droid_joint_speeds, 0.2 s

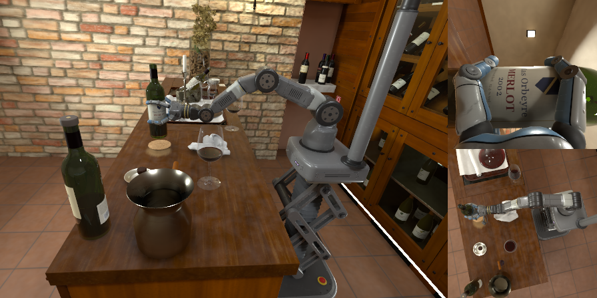R joints 8 61 71 0 -41 45, 724 -102 1098, 99 -14 -1, -9 -70 71, 89, tips 0 -56 123, 53 0 123, 0 46 123, -47 0 122. Torso joints 283. Camera 537 888 1432, -11 -88 -46, -99 9 7

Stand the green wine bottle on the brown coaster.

[0.01, 0.19, -0.09, -0.01, -0.11, -0.02, 0.42, 0.000, 0.000, 0.000, 0.000, 0.000, 0.000, 0.000, 0.000, 0.000, 0.000, 0.000, 0.000, 0.000]
